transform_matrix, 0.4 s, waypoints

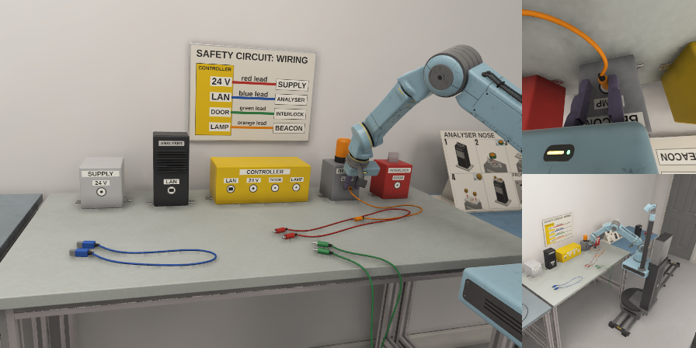R 677 237 879, 40 0 -92, 0 100 0, 26. Base. Camera -461 850 1230, 93 -26 -25, -26 -96 6
matrix: -0.917 -0.001 0.398 0.677 0.000 1.000 0.003 0.237 -0.398 0.003 -0.917 0.879; gripper: 0.026
base: 0.000 0.000 0.000

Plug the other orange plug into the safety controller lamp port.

matrix: -0.899 -0.194 0.393 0.652 -0.175 0.981 0.083 0.242 -0.401 0.006 -0.916 0.909
